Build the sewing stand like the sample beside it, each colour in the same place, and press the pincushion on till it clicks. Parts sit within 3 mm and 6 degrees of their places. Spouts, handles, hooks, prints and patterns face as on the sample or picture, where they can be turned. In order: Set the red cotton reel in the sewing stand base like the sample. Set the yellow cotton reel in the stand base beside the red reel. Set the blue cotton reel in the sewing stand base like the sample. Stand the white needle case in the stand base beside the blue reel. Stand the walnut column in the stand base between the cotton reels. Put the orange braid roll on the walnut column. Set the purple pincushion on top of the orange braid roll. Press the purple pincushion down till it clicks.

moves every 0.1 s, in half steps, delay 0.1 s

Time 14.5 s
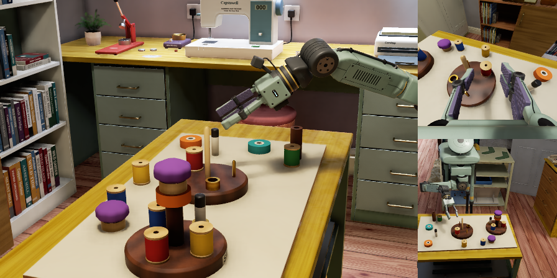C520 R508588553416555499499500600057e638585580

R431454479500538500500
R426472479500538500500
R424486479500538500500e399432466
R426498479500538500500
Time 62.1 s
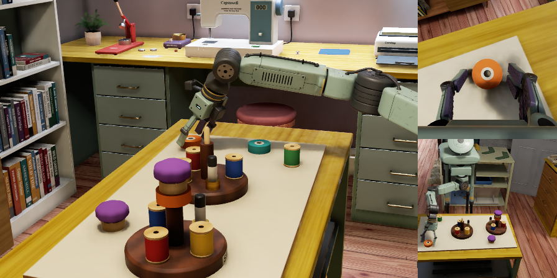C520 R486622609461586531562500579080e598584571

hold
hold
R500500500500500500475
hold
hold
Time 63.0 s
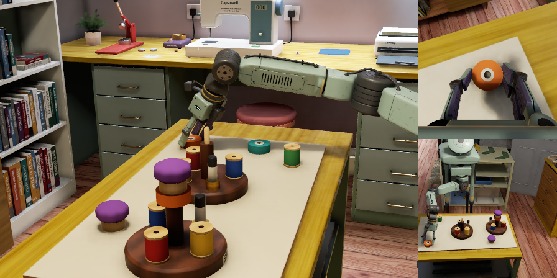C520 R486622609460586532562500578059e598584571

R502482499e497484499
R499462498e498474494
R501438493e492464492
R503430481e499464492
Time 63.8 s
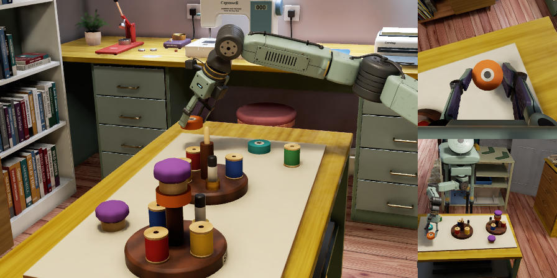C520 R488603598459586530558500582059e601573571

R518462393497480499500e526480505
R519460395497478499500e520480502
R518460393499476498500e517480499
R518460391500476500500e509478496
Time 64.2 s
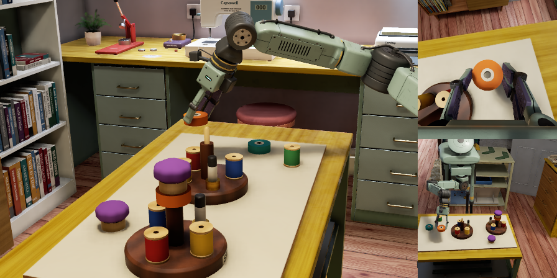C520 R492595576455586523546500589059e606568571

R518460391499478498500e504478494
R516462398497480499500e499480492
R515466405497482499500e496480491
R514470414500486500500
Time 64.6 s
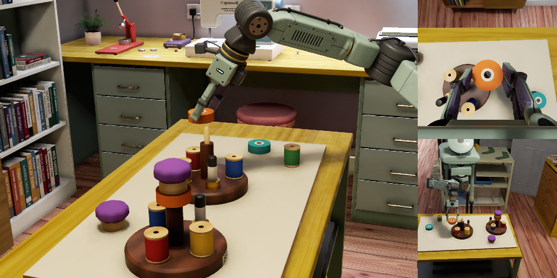C520 R495587554452586516532500595059e606564570

R511476428500490500500
R509482444500492500500
R506492463
R503500475
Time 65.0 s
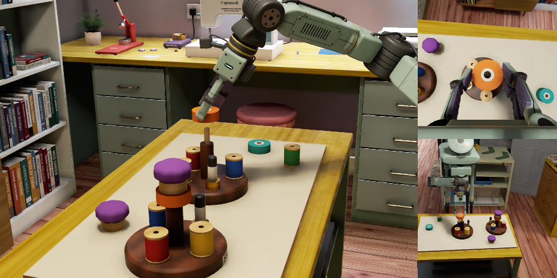C520 R498582541451586513525499597059e604561568

R501506487
R500510494
hold
R500504500
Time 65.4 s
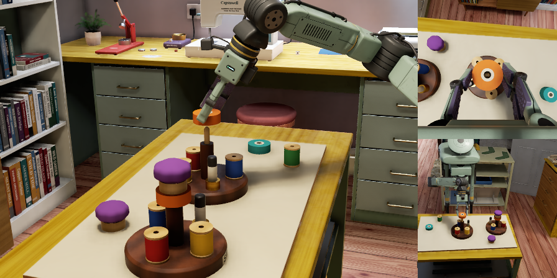C520 R498583538451586513525499597059e604562568

hold
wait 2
R500502500
R500506500498498501500
R500510500
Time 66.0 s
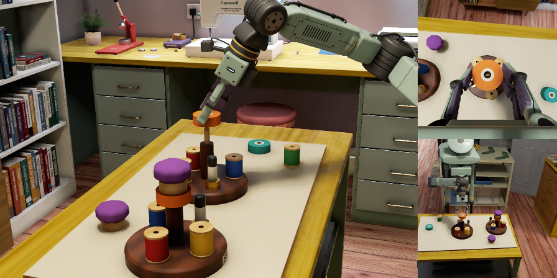C520 R498584538451586513525499597059e604562568

R500512500497500499500e505500502
R500512500e503498501
R501512502
R501514502
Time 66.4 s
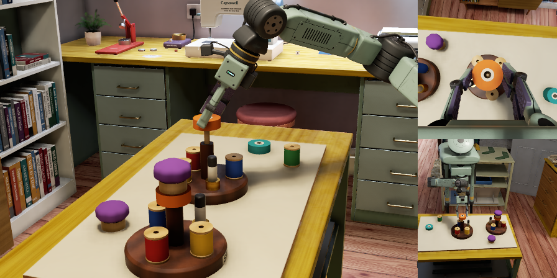C520 R498586538451587512524501597059e605563569

R500512500
R500512500
R500512500
R500512500
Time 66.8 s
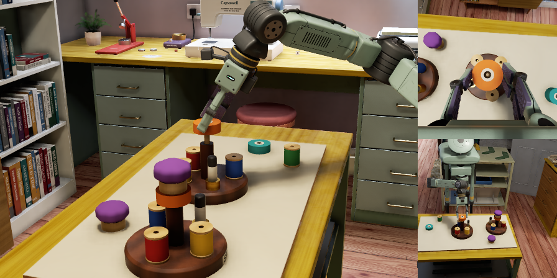C520 R498589538452587512524501597059e605564570

R500512500
R500510500
R500510500
R500512500
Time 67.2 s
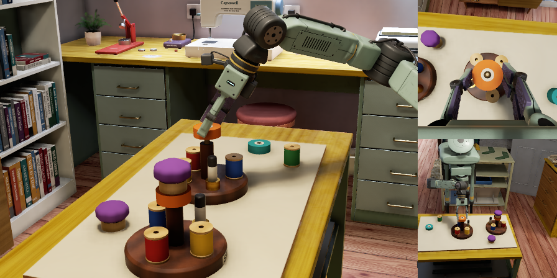C520 R498591538452587512524501597059e605566570

R500512500
R500512500
R500512500
R500512500
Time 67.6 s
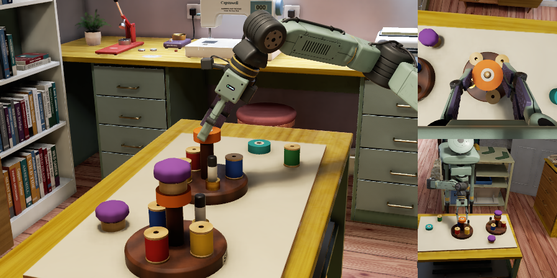C520 R498594538452587511524501597059e605567571

R500510500
R500508500
hold
R500504500500500500500
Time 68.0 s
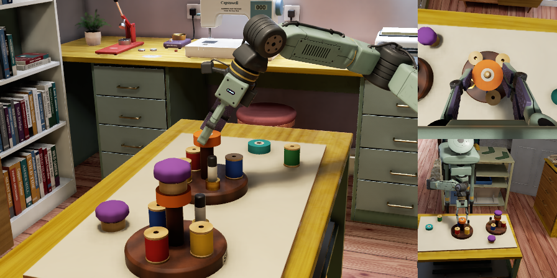C520 R498595538451587512524501597059e605568571

hold
hold
R500500500
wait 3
R500500500500500500513
hold
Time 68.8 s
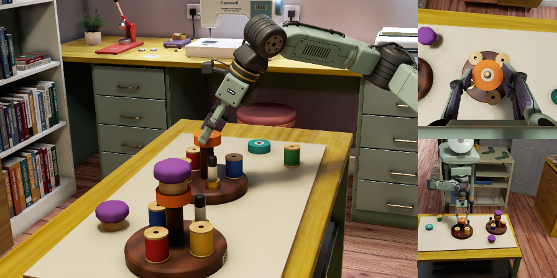C520 R498595538451587512524501597059e605568571

hold
hold
hold
hold
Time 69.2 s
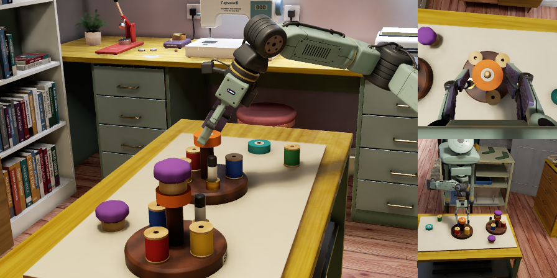C520 R498595538451587512524501597072e605568571

R500496500
R504480498
R506462493500500500503
R497450482501496502500
R479448470502494506506
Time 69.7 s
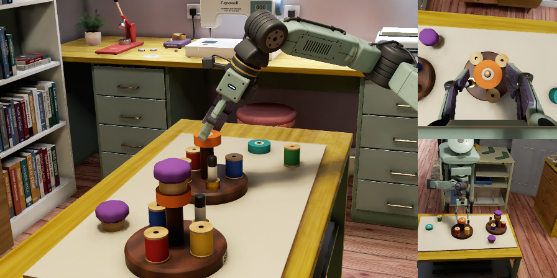C520 R499590537451586512524501597072e604565570

R459454452503488507500e463474474
R442462439503484512510e455480471
R430474430502480516500e447498472
R423486424501478519511e445510473
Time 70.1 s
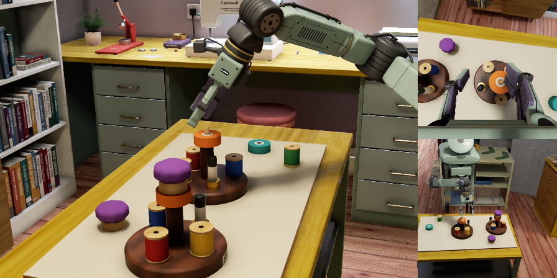C520 R489581526445583508515500599075e595562564

R423500424502476521500e449518476
R423512424500474522500e450528479
R429530428500474522500e454538484
R432546431498474520500e461552490
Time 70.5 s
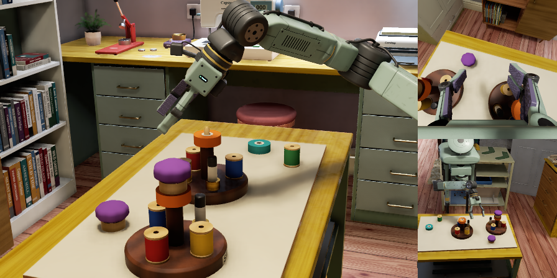C520 R474581511433575498497500600084e584567559

R443562441497476519500e471560497
R454570456496480517500
R464572465497484514500
R470570474498488512500
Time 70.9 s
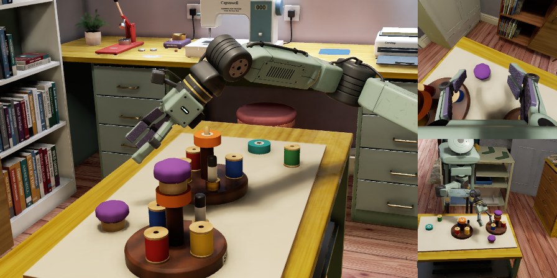C520 R462594499426566486482500598084e579579558

R476560480499490509500
R482550488498494505500
R487538495
R490526498
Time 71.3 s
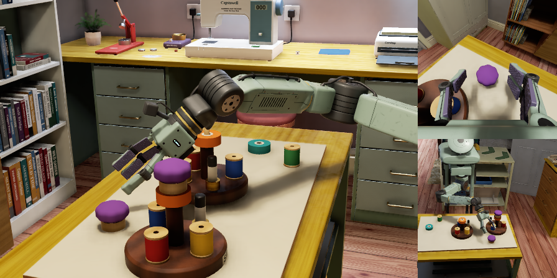C520 R457606496424562481476500597084e577587558

R493518499e497500497
R496510500e497498497
R498504501
hold
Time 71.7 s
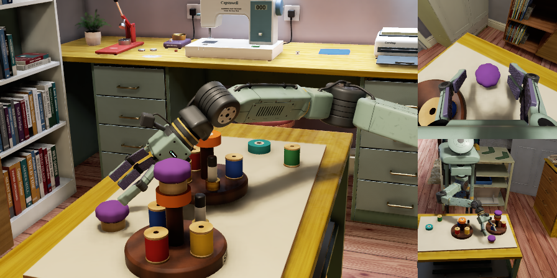C520 R456609495424562481476500597084e576588557

hold
R495514498
R490528496
R485538495
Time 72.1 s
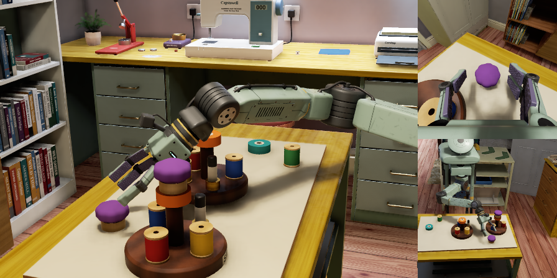C520 R455611495424562481476501597084e575589557

R484536498
R488532498501500502500
R490522498
R493514499
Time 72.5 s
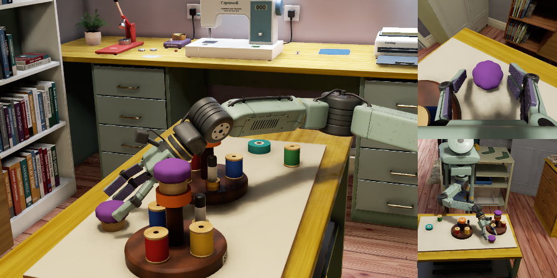C520 R453618494423561481476500597084e574593556

R496508500
hold
hold
R500500500502500499474
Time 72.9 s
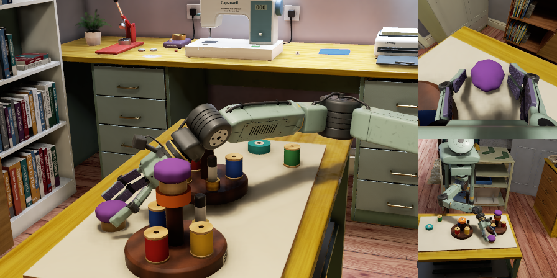C520 R452619494423561481476500597084e574594555

hold
R499500498500500500500
hold
R500500500
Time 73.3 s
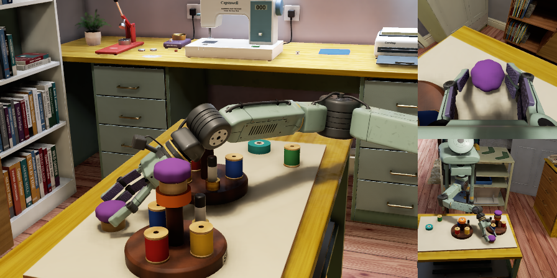C520 R452619494423562481476500597066e573593555

hold
hold
hold
R500498500
R503484501
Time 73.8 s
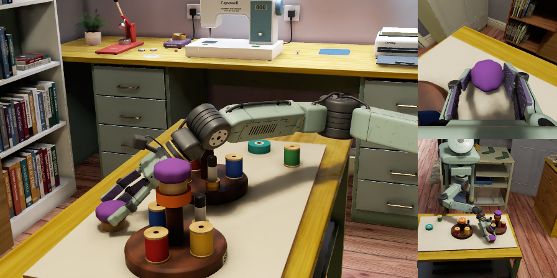C520 R452619494423562481476500597063e573593555

R506464504500502500500
R513442510500506500500e506462504
R518426518500508500500e512454508
R526414526500512500500e517448510
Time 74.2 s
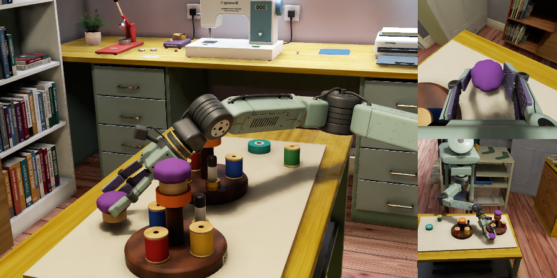C520 R453611496423561483479500598063e575587556

R533408532500516500500e522444510
R542406539500520500500e530440514
R550414547500522500500
R558428556500522500500
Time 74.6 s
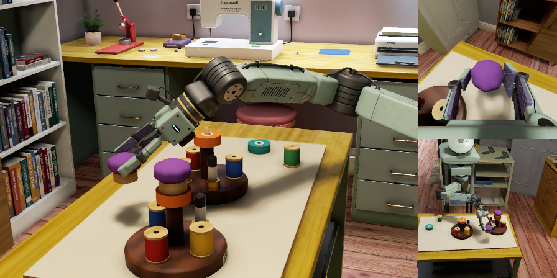C520 R461592503421561493490500600063e581576560

R568444565500524500500
R575464571499524498500
R578476574499522498500e574478537
R578488574500522500500e575486536
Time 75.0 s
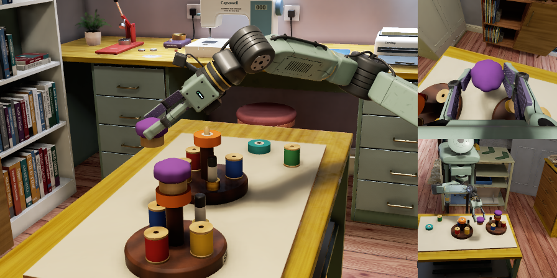C520 R475581516421561506507500600063e594570567

R577492572502520499500e577490533
R569494562499516498500e568498528
R561494557499512498500e564498523
R550496547499510498500
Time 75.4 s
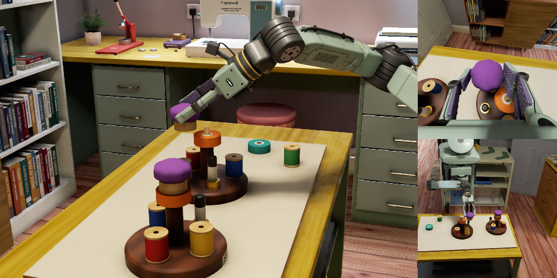C520 R491579530423561516520500598063e609569573

R539496538
R525500524500504500500
R516506517
R508510508
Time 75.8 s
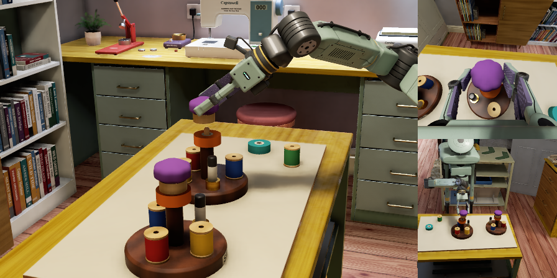C520 R498579537423561519524500597063e616570575

R503510503
R500506500
R500504500
hold
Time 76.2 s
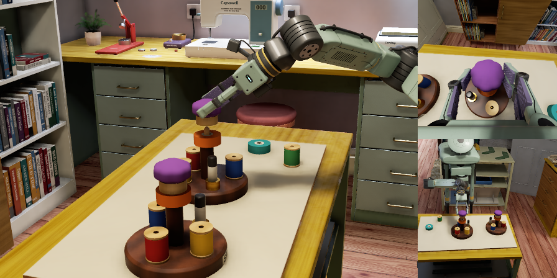C520 R499580538423561519524500597063e616571575

hold
hold
R498502501
R498506501
R498510501
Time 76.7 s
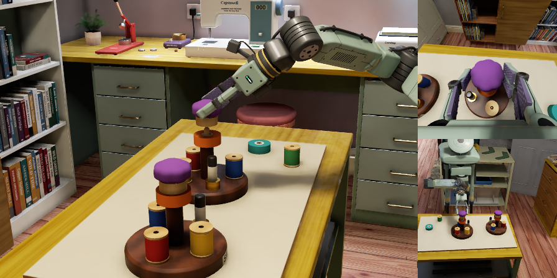C520 R499581538424562519524500597063e616571575

R500512500
R500512500
R500512500
R500512500
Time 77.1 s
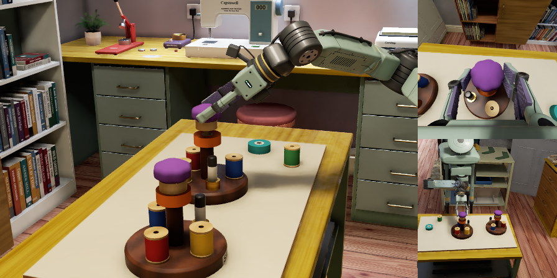C520 R499584538423561519524500597063e616573576

R500512500
R500510500
R500510500
R502508499
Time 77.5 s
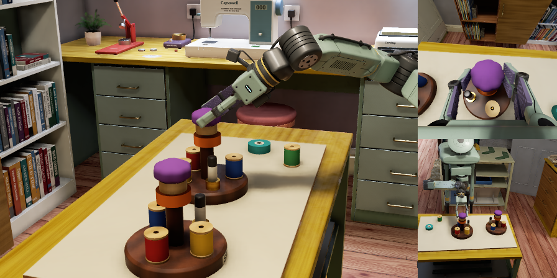C520 R499586538423561519524500597063e617574576

R500506500
R500504500
hold
hold
R500500500500500500500
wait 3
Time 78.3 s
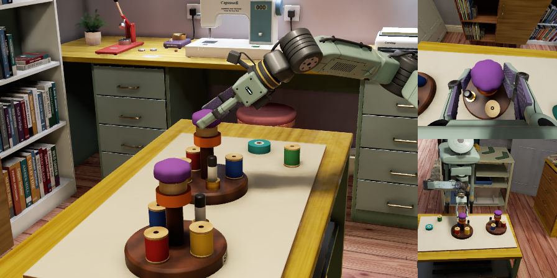C520 R499586538423561519524500597063e617574576

R500500500500500500513
hold
hold
hold
R500498500
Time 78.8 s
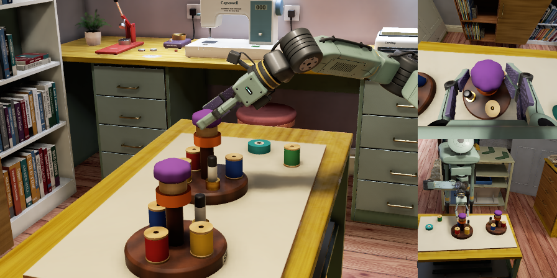C520 R499586538423561519524500597077e617574576

R506484498
R514468496499500498487
R520456496499500492500
R522452495496500486465
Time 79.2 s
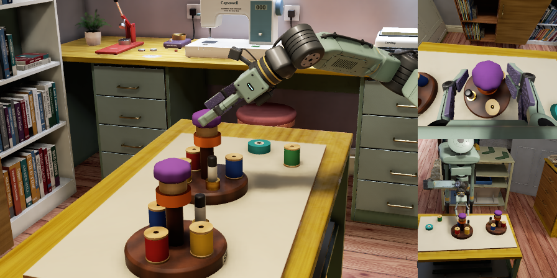C520 R501582537424562519524500597075e617571576

R514464496494500476500
R504482498491500469460
R496494500492500464500
R490500502492500464461e451464471
